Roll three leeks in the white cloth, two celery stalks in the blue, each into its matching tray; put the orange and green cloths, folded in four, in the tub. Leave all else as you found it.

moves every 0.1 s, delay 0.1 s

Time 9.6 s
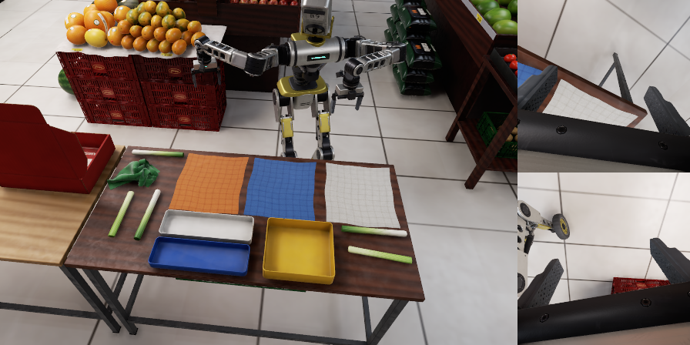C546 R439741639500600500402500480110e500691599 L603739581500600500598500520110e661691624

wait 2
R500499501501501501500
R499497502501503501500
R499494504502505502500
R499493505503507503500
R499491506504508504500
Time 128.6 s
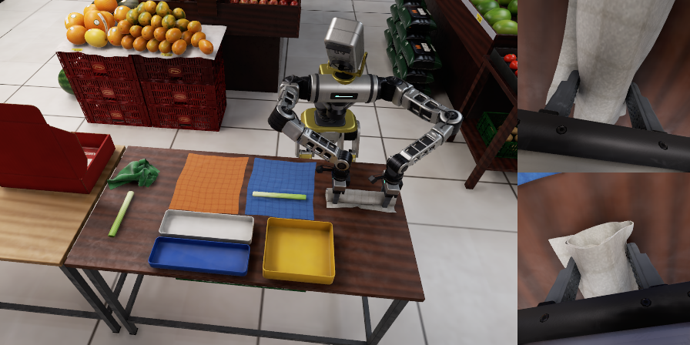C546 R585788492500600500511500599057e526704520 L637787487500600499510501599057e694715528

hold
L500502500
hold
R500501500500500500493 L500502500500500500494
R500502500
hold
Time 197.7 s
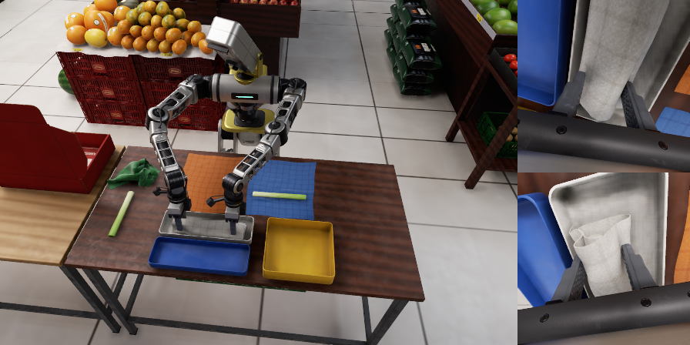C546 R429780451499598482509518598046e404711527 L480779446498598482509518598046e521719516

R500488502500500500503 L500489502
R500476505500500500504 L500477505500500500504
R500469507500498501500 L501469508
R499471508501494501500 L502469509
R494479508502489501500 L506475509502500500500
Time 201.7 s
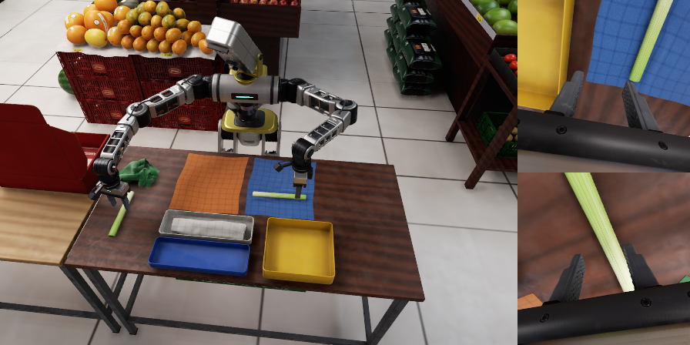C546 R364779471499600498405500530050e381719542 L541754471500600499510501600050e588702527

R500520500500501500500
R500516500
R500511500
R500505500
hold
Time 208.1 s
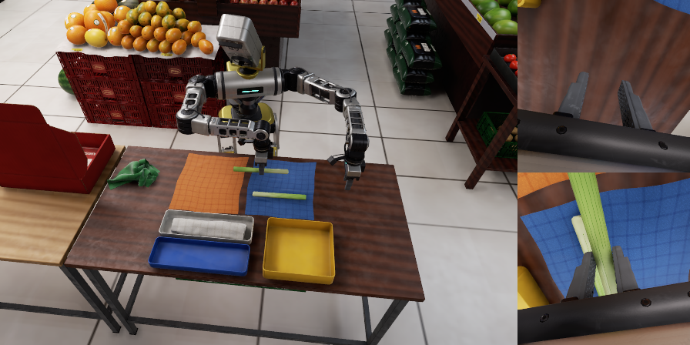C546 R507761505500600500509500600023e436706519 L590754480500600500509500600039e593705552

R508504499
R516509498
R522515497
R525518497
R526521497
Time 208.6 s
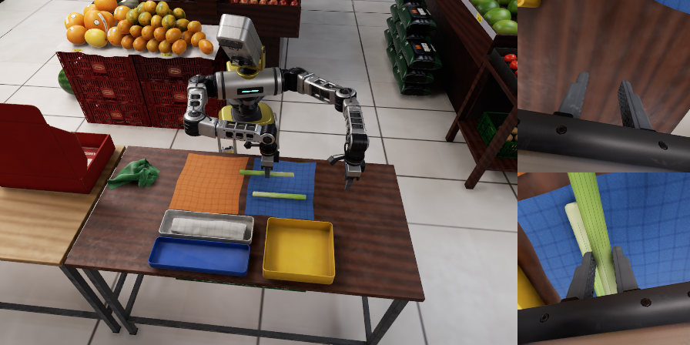C546 R516767504500600501509499600023e445710519 L590754480500600500509500600039e593705552

R525524497
R523526497
R519526497
R513526498
R507524499
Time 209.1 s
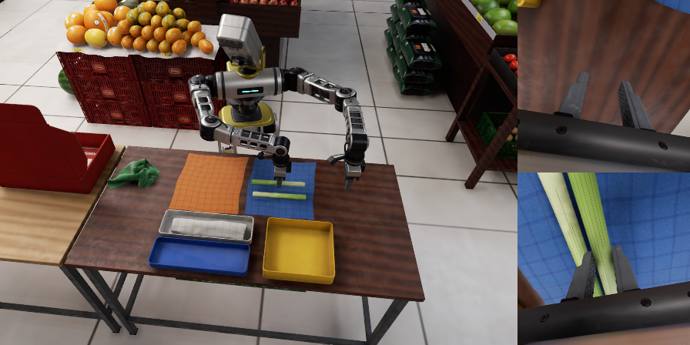C546 R527781503500600501509499600023e458718522 L590754480500600500509500600039e593705552

R503519499
R501514500
R500507500
R500502500
hold
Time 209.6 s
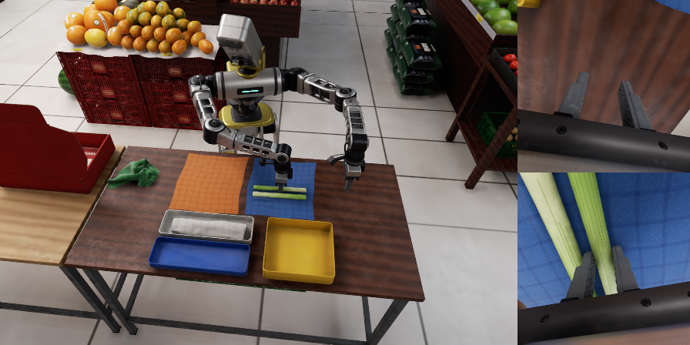C546 R528787502500600500509500600023e459721522 L590754480500600500509500600039e593705552

hold
R500501500500500500510
R500501500500500500508
hold
hold
hold
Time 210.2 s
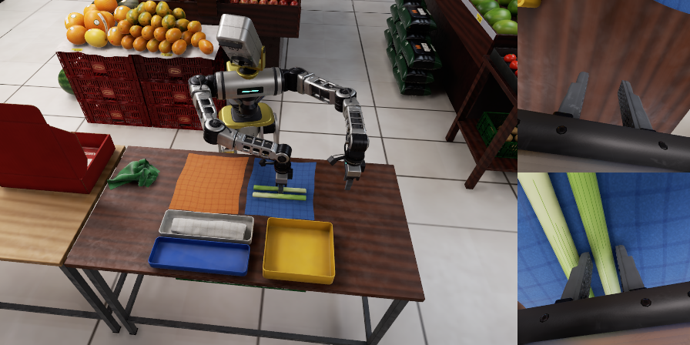C546 R528788502500600500509500600031e460721522 L590754480500600500509500600039e593705552

hold
R500491500
R500483500500500500511
R500482499
R500486498500500500536
R499492492
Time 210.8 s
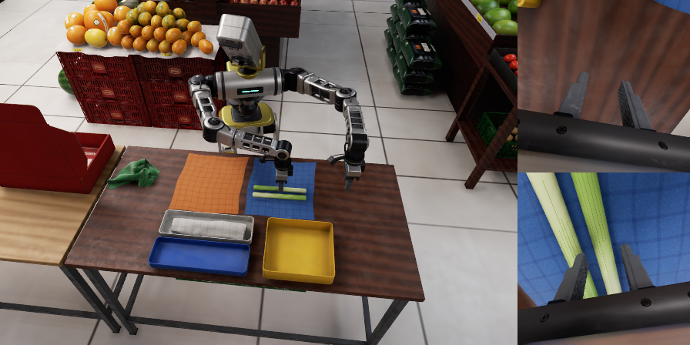C546 R528781502500600500509500600055e459718522 L590754480500600500509500600039e593705552

R498498486500500500512
R499505488
R500511494
R500516498
R500517500
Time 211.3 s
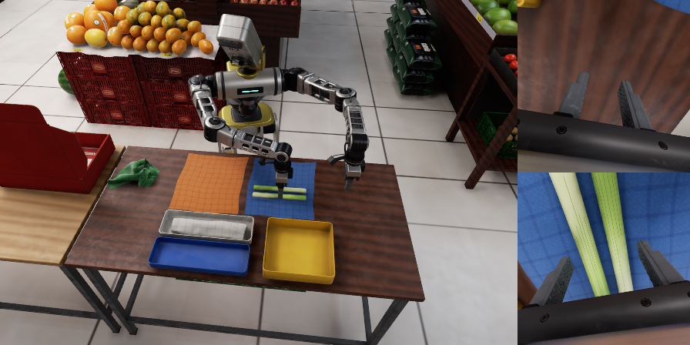C546 R528782497500600500509500600082e460719522 L590754480500600500509500600039e593705552

R500511500
hold
hold
R500500500
R500500499500500500493
hold
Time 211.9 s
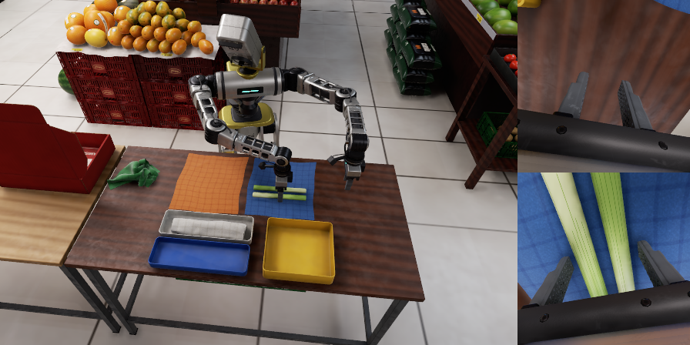C546 R528787497500600500509500600082e461722523 L590754480500600500509500600039e593705552

R500500499500500500489
R500500499
R500500498500500500493
R500500498
R500500498500500500492
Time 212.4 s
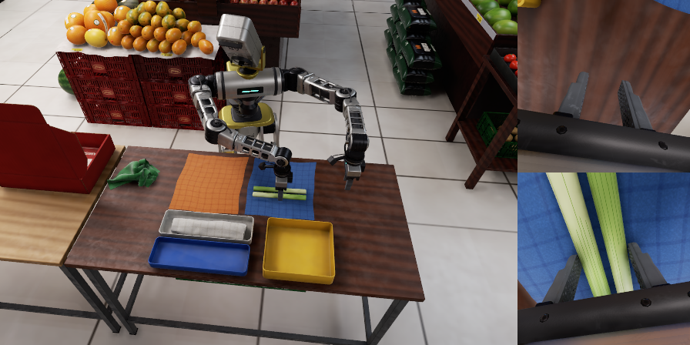C546 R528787497500600500509500600060e461722523 L590754480500600500509500600039e593705552

R499500498
R499500498500501500493
R500500498
R500501498500500500500
hold
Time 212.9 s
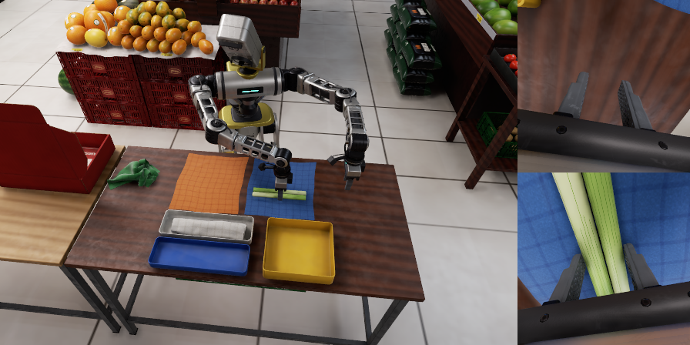C546 R527787496500600500510500600049e461722523 L590754480500600500509500600039e593705552

hold
R500500499500500500511
hold
R500501500
hold
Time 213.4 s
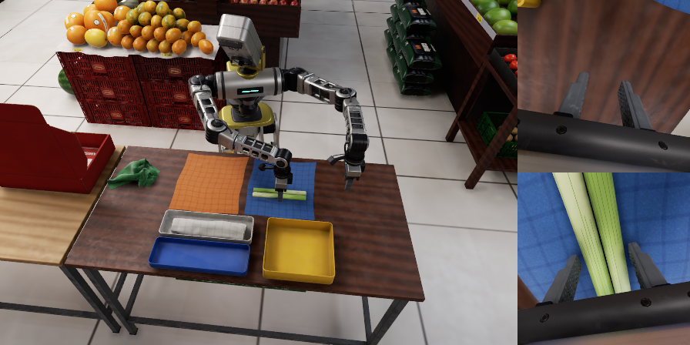C546 R527787495500600500509500600060e462722523 L590754480500600500509500600039e593705552

hold
hold
R499489500 L498502500
R498478500500500500495 L495504499
R492474498 L486509496
R484476496500500500495 L477515494
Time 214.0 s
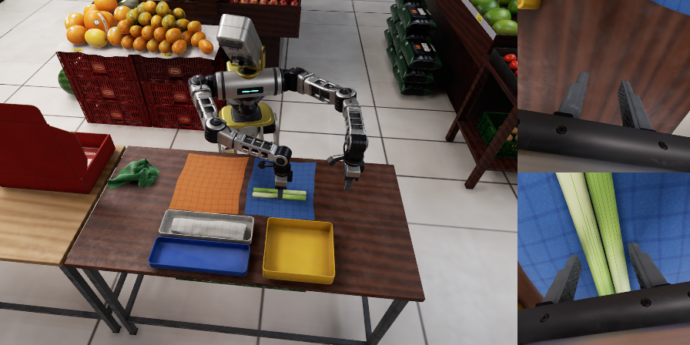C546 R527781495500600500509500600055e459718522 L589755480500600500509500600039e592705551

R475482491 L469517492
R468490486500500500494 L466517492500500500497
R465495482 L464518491
R466496481501500501495 L465520490
R470498480 L467521490
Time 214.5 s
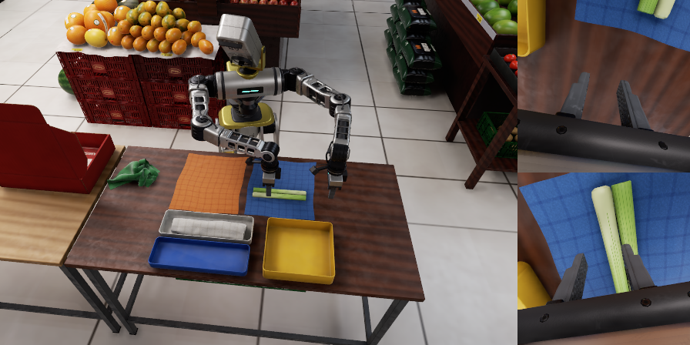C546 R513774489500600500509500600044e447714519 L573764476500600500509500600036e586709546

R474502478500500500500 L469523491
R480508479 L474524492
R486513482500500500497 L479523493
R492514485 L486519494
R495511489 L491514495
